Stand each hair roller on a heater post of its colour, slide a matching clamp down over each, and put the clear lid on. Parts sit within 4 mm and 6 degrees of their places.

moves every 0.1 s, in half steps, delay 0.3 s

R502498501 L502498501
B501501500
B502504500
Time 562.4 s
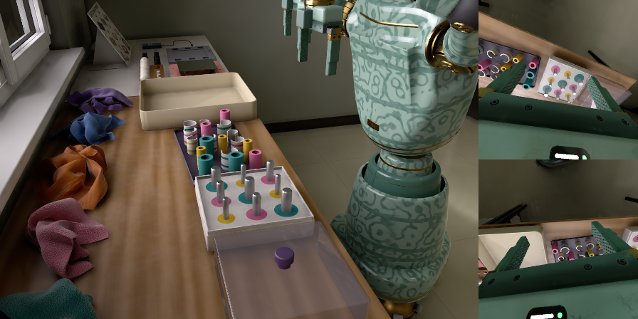C527 R542564563500600500536500407110e528522634 L541562474500600499536499407110e605526447

B504508500
R501500498 B506512500
B509516499
B511520499
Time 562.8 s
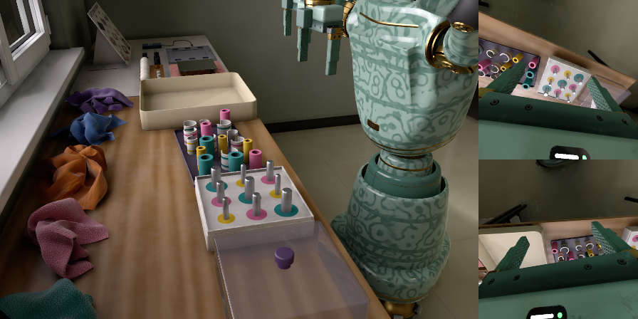C527 R542564562500600499536499407110e527522632 L541562473500600499536499407110e605526445

B513523499
B514526500
B516529500
B518532499
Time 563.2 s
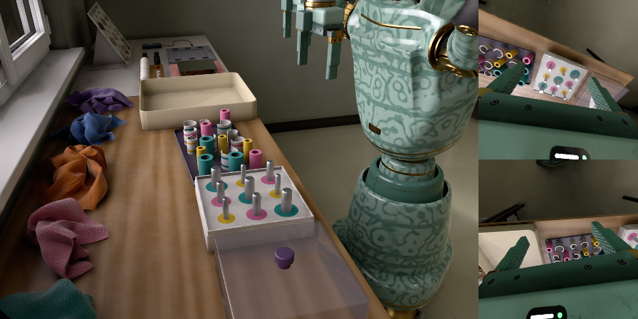C527 R541564553500600500536499407110e526522623 L540562464500600499536499407110e603526436

B519535499
B520537499
B521539499
B522541499
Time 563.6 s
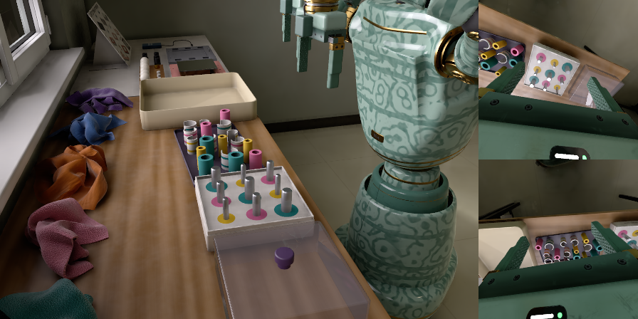C527 R538564538500600500536499407110e524522608 L537562449500600499536499407110e601526420

B522542499
B523543499
B523542499
B524543499
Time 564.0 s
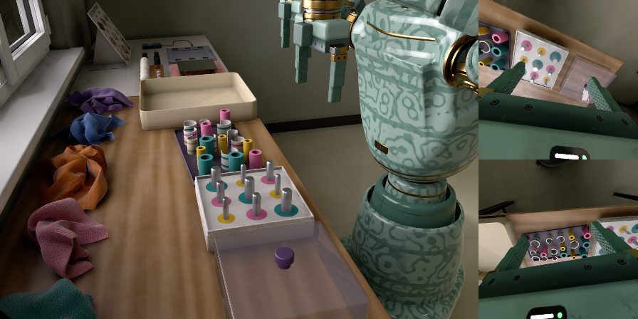C527 R536564518500600500536499407110e522522589 L535562429500600499535499406110e598526401

L500500500 B524543498
B523542498
B522540499
B521539500
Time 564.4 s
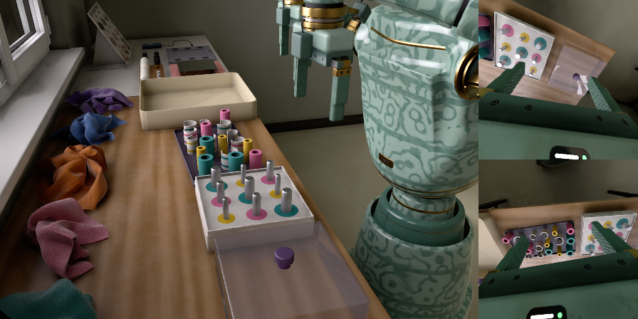C527 R533564498500600500535500407110e519522569 L531562409500600499535499406110e595526380

B520538499
B519535499
B518533499
B517530499
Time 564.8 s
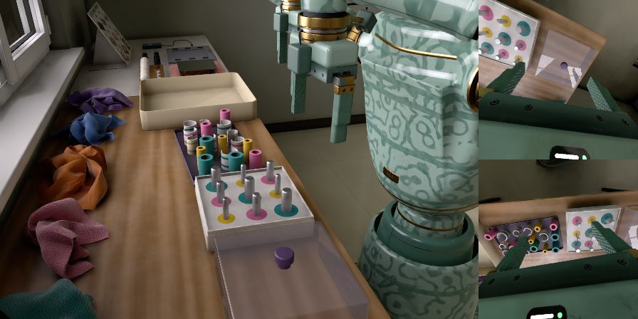C527 R530564479500600500535500406110e517522550 L528562390500600499535499406110e592526361

B515527499
B513524500
B510520500
B508516499
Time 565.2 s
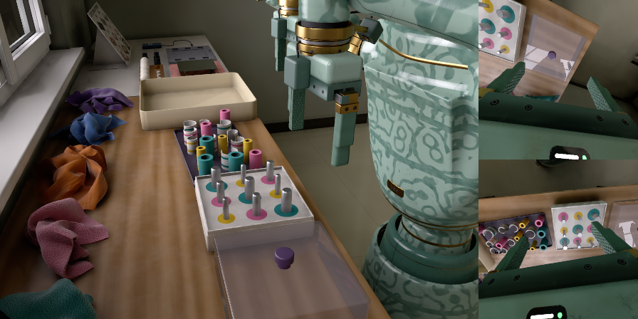C527 R528564463500600500535500406110e514522535 L525562374500600499534499406110e589526347

B507512499
B505509500
hold
hold
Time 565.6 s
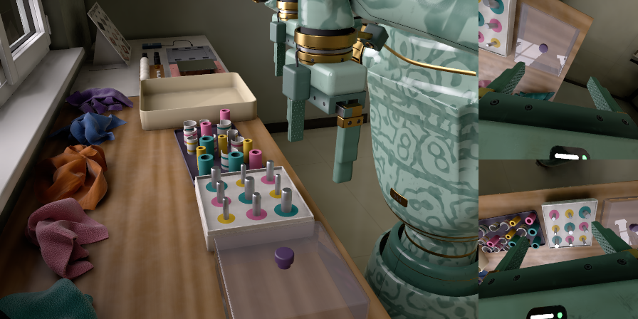C527 R527564456500600500535500406110e514522528 L524562367500600499534499406110e588526339

hold
hold
hold
hold
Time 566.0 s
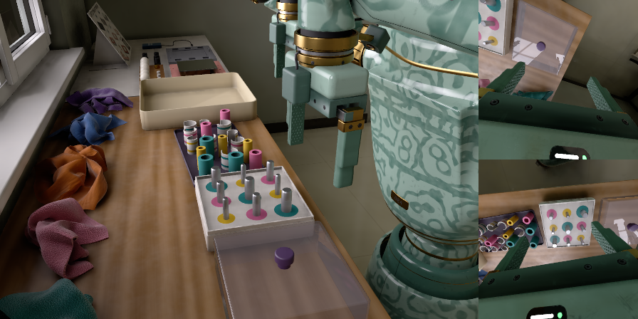C527 R527564456500600500535500406110e513522526 L524562367500600499534499406110e588526337

hold
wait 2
R493520514500500500460
R484544532502500501460
R474566547502500501460
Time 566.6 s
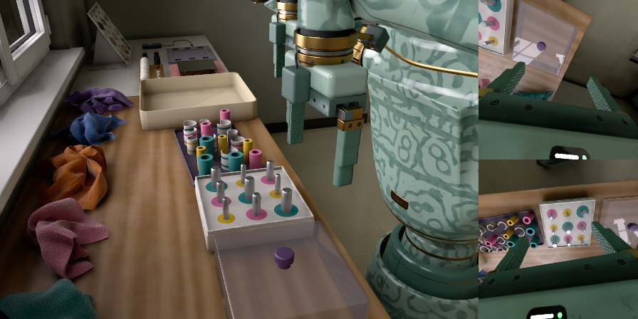C527 R527564456500600500535500406110e513522526 L524562366500600499534499406110e588526337

R468578556500500500465
R466584559
R468584560
R468584560
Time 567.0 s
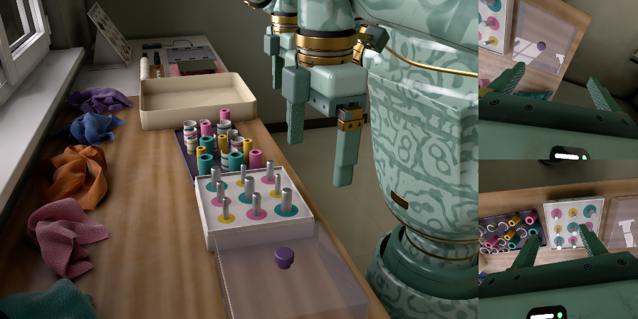C527 R522575463500600500535500406055e512531536 L524562366500600499534499406110e588526337

R467584557
R469586554
R472588551
R480580539
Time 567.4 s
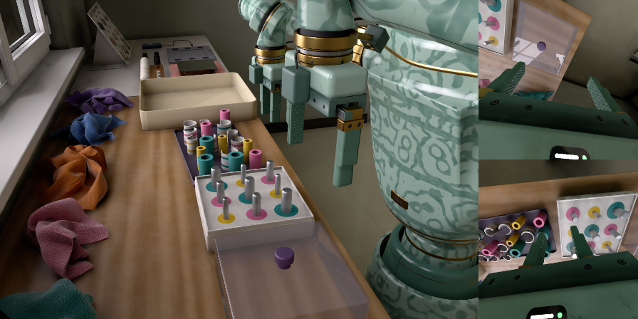C527 R515593475500600500535500406043e514542550 L524562366500600499534499406110e588526337

R488566525
R495536511
R498510504
hold
